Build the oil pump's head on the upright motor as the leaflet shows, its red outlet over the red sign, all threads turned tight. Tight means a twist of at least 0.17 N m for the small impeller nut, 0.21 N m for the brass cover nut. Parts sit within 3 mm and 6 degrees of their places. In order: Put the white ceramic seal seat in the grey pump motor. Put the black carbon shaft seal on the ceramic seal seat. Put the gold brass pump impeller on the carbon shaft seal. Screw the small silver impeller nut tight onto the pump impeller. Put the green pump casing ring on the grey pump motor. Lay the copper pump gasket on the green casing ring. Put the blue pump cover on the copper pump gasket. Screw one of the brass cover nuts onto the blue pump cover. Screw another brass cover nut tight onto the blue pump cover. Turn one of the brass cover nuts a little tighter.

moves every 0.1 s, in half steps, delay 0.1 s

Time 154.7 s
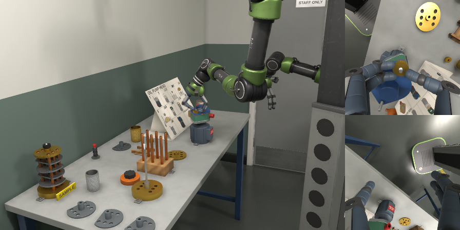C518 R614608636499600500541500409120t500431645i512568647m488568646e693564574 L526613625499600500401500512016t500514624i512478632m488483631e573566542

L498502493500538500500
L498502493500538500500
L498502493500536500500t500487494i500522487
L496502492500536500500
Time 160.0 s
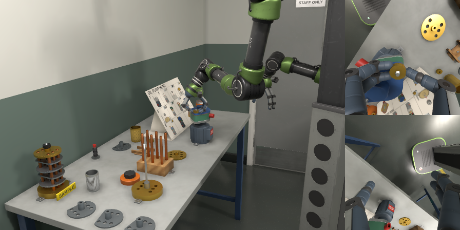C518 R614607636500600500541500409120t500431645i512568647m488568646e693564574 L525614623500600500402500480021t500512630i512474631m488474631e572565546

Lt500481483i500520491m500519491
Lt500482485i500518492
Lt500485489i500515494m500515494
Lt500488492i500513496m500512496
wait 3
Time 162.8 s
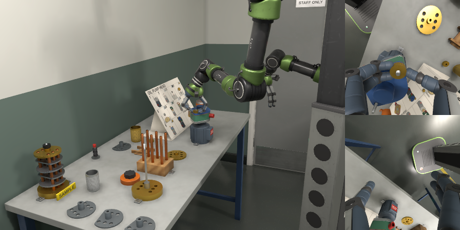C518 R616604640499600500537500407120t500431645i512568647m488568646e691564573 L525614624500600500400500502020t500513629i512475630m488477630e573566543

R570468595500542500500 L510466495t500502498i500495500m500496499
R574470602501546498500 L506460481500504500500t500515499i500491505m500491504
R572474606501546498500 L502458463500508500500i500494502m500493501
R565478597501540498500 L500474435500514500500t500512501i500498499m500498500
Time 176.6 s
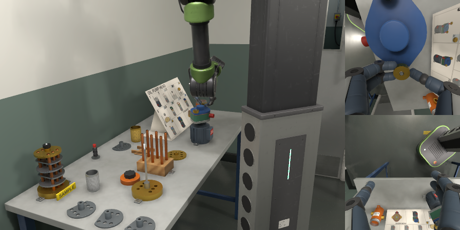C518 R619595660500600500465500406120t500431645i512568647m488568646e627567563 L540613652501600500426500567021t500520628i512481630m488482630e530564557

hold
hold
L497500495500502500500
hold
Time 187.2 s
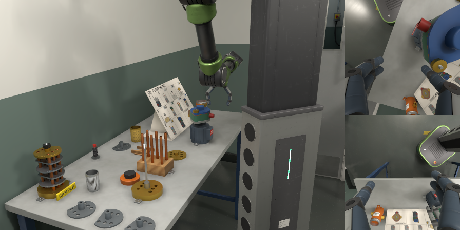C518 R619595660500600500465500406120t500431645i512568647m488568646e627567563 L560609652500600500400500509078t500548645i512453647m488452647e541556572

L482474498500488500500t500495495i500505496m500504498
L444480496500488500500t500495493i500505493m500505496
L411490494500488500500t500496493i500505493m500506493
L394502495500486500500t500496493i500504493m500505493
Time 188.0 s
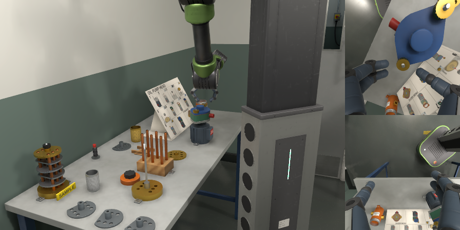C518 R619595660500600500465500406120t500431645i512568647m488568646e627567563 L540608652501600500400501496051t500534631i512467632m488465635e534558570

L501528498t500495499i500505499m500505497
L501520498t500495500i500505500m500505499
L501514498t500495500i500505500m500505500
Lt500495500i500505500m500505500
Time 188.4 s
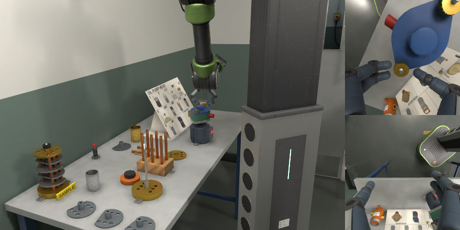C518 R619595660500600500465500406120t500431645i512568647m488568646e627567563 L539612652500600499400500495039t500528629i512473631m488471631e533559570

L499502497t500495500i500505500m500505500
Lt500495500i500505500m500505500
Lt500495500i500505500m500505500
Lt500495500i500505500m500505500
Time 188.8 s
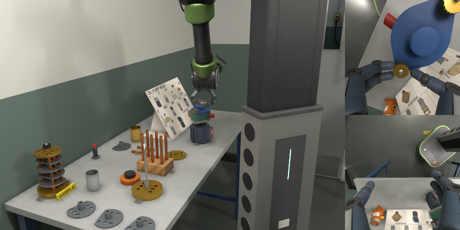C518 R619595660500600500465500406120t500431645i512568647m488568646e627567563 L539613652500600500400500496028t500522629i512478631m488477630e533559570

Lt500495500i500501500m500505500
Lt500500501m500502500
Lt500492495i500507496m500506497
Lt500484489i500514493m500512494
Lt500484489
Li500514494m500513494
hold
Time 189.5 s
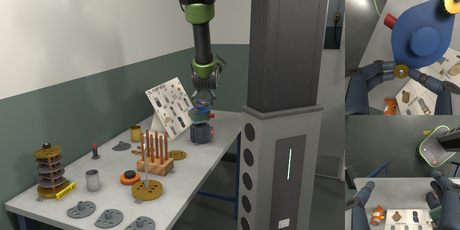C518 R619595660500600500465500406120t500431645i512568647m488568646e627567563 L539613652500600500400500495021t500518628i512480630m488480630e533559570

L499498497501512503500t500485490i500515493m500514493
L498498499501522503500t500484490
L498498499501530503500t500483489i500516492m500515492
L498498499500534500500
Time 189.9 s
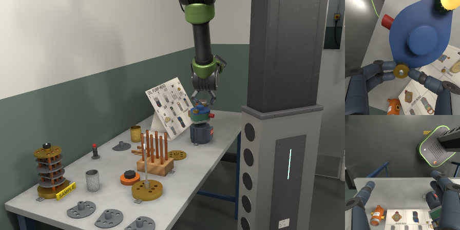C518 R619595660500600500465500406120t500431645i512568647m488568646e627567563 L539613652500600500400500504021t500518628i512480630m488480630e533559569

L498498499500534500500t500481487i500518491m500517491
L498498499499534502500t500480486i500519490m500518490
L499498497501534503500
L499498497501534503500
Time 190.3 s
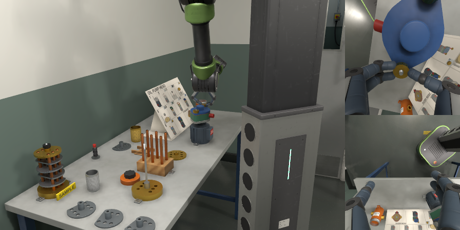C518 R619595660500600500465500406120t500431645i512568647m488568646e627567563 L539613652501600499403501524020t500517628i512480630m488480630e532561566

L499498497502534501500
L499498497502534501500
L499496497501534503500
L499496497501536503500
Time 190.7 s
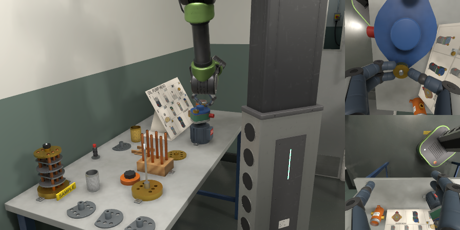C518 R619595660500600500465500406120t500431645i512568647m488568646e627567563 L539613652501600500410501544020t500517628i512480630m488480630e531562562

L499496497501536503500
L499496497502534501500
L499496497502534501500
L497496497502534501500
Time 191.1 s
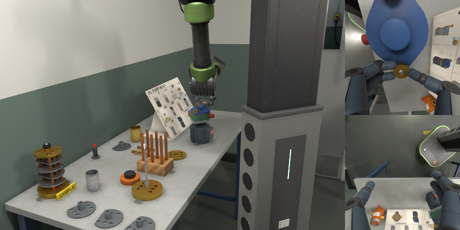C518 R619595660500600500465500406120t500431645i512568647m488568646e627567563 L540613652501600499421501562020t500517628i512480630m488480630e530563559

L497496497502534501500
L497496497501534503500
L499496497501534503500
L499496497502534501500
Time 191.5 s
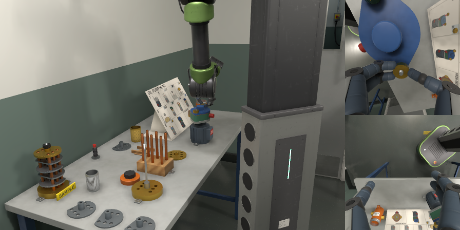C518 R619595660500600500465500406120t500431645i512568647m488568646e627567563 L540613652500600499436501577020t500517628i512480631m488480630e529564556

L499496497502534501500
L497496497504532501500
L497496497504524501500
hold
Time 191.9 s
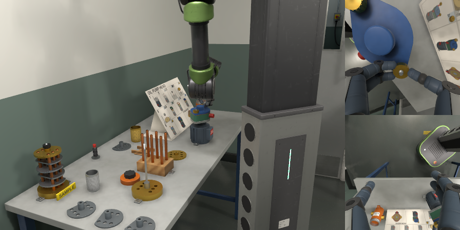C518 R619595660500600500465500406120t500431645i512568647m488568646e627567563 L540613652500600499452501588020t500517628i512481631m488480630e528565554

hold
hold
hold
Lt500489494i500510496m500510495
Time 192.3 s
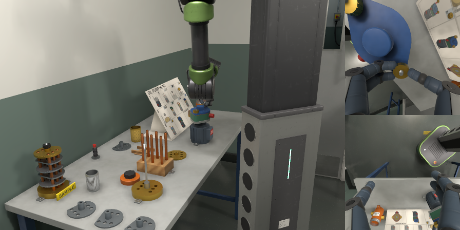C518 R619595660500600500465500406120t500431645i512568647m488568646e627567563 L540613652500600500455500589020t500517628i512481630m488480630e527565553

Lt500501500i500501500m500501500
L497494497t500502500i500499500m500499500
L497494497500494500500t500503500i500497500m500497500
L497496497500468500500t500503500i500496500m500496500
L499498497500438500500t500508500i500492500m500492500
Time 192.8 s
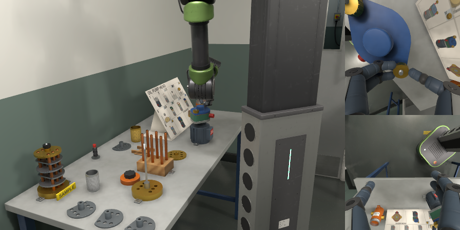C518 R619595660500600500465500406120t500431645i512568647m488568646e627567563 L539613652500600500455500589024t500520629i512479631m488478631e527565553

L501498498500416500500i500494500
L503498499500408500500t500506501m500497500
L501498498500406500500
L501498498500406500500
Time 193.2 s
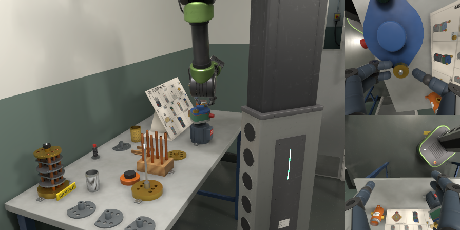C518 R619595660500600500465500406120t500431645i512568647m488568646e627567563 L539613652500600500421500561038t500527629i512473631m488471631e530563558

L499498497499406502500
L499498497499412502500
L499498497499438502500
hold
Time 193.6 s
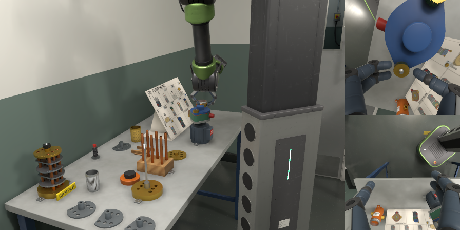C518 R619595660500600500465500406120t500431645i512568647m488568646e627567563 L539613652500600500400500509040t500529630i512472631m488472631e533560567

L499498497500490500500
hold
hold
L498500499t500496500i500505500m500505500
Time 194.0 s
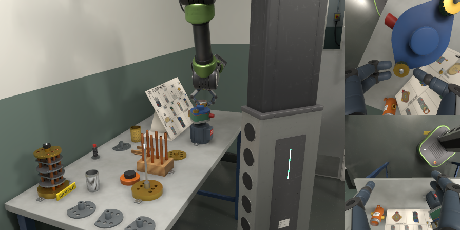C518 R619595660500600500465500406120t500431645i512568647m488568646e627567563 L539613652500600500400500495040t500529630i512472631m488472631e533559570

L496502499t500495500
Lt500495500i500505500m500506500
Lt500495500i500505500m500506500
L499500497t500495500i500501500m500506500
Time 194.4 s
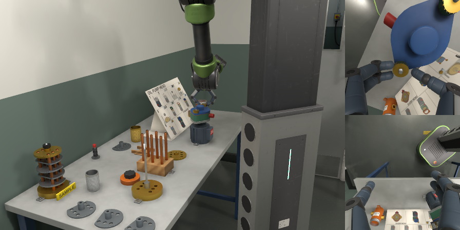C518 R619595660500600500465500406120t500431645i512568647m488568646e627567563 L539613652500600500400500495031t500524630i512477631m488476631e533559570

Lt500495500m500506500
Lt500495500m500506499
Lt500495500m500500499
Lt500496498i500504498m500504498
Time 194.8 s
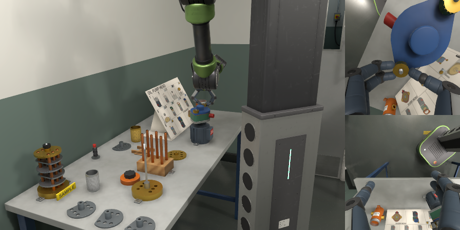C518 R619595660500600500465500406120t500431645i512568647m488568646e627567563 L539613652500600500400500495022t500518630i512477631m488482632e533559570

Lt500488492i500511495m500511494
Lt500482486i500517492m500518491
L499498496500502500500t500484488i500515493m500517491
L499498496500512500500t500485490m500516492
L499498496500522500500t500487491i500513494m500515493
L499498496500530500500t500485489i500515493m500516491
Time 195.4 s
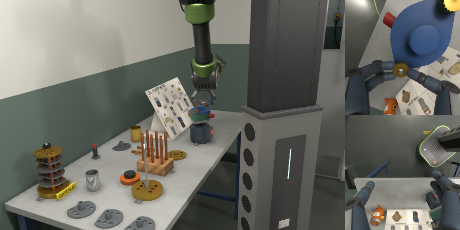C518 R619595660500600500465500406120t500431645i512568647m488568646e627567563 L539613652500600500400500497019t500516628i512478630m488482631e533559569

L497498495499534502500t500483488i500516492m500517491
L497498495501536503500t500481486i500518491m500519489
L497496495501536503500
L497496495500536500500
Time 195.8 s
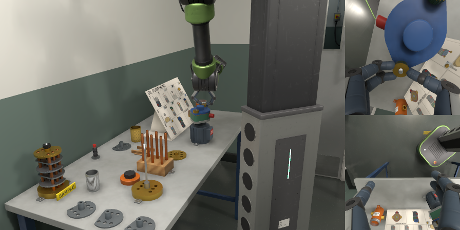C518 R619595660500600500465500406120t500431645i512568647m488568646e627567563 L539613653500600500401500516019t500516628i512478630m488482631e533560567

L498498493500534500500
L498498493499528502500
L496498492501520503500
L496498492499516502500
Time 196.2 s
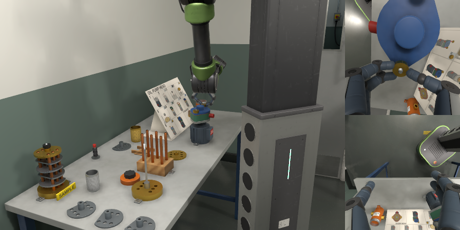C518 R619595660500600500465500406120t500431645i512568647m488568646e627567563 L539613653501600500406501534018t500515627i512478631m488483631e532561564

L496498492500514500500t500483489i500520490
L496500492500514500500t500486493i500520489m500519488
L496502492500514500500
L496502492500522500500
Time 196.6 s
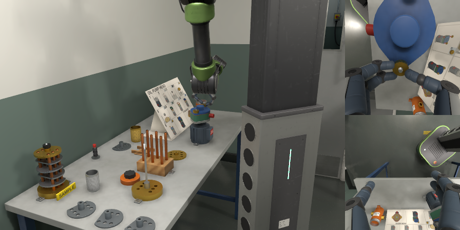C518 R619595660500600500465500406120t500431645i512568647m488568646e627567563 L539613653500600500409500542016t500513624i512477631m488483632e531562562

L496502492498528499500
L494502492498526499500t500487494i500521488m500519487
L494502492498520499500
L494502492498516499500
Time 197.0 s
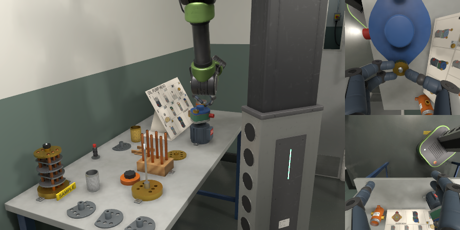C518 R619595660500600500465500406120t500431645i512568647m488568646e627567563 L540613653500600501415499553015t500513625i512477631m488483632e531563560

L494502492498514499500
L494502492498514499500
L494502492498514499500
L494502492498514499500
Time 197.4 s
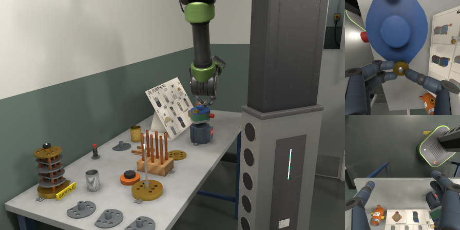C518 R620595660500600500465500406120t500431645i512568647m488568646e627567563 L540613653500600501420499559016t500513625i512478631m488483632e530563559

L494502492498514499500t500487495i500521487m500519486
L492502491498514499500
L492504493498514499500
L492504493498514499500
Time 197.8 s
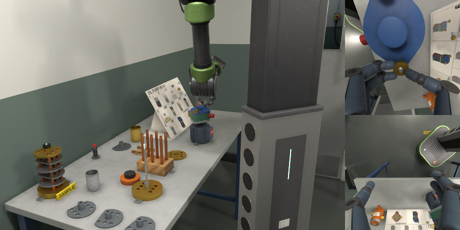C518 R619595660500600500465500406120t500431645i512568647m488568646e627567563 L540612653500600501424499565016t500513626i512478631m488484632e530563558

L492504493496514499500
L492504493496522499500
L492504493498528499500
L492504493498526499500t500488495m500519485
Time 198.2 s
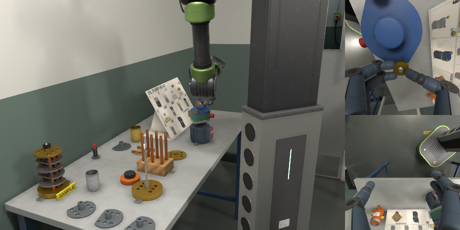C518 R620595660500600500465500406120t500431645i512568647m488568646e627567563 L540612653500600501430499571016t500513626i512478631m488483632e529564557

L492504493498520499500
L492504493498516499500
L492506493498516499500
L491506495498516499500
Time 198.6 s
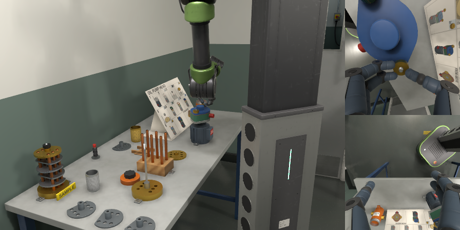C518 R620595660500600500465500406120t500431645i512568647m488568646e627567563 L540612653500600501439499579016t500514626i512478631m488484631e529564555

L491506495497516501500
L491506495496514501500
L497500497500500500500
hold
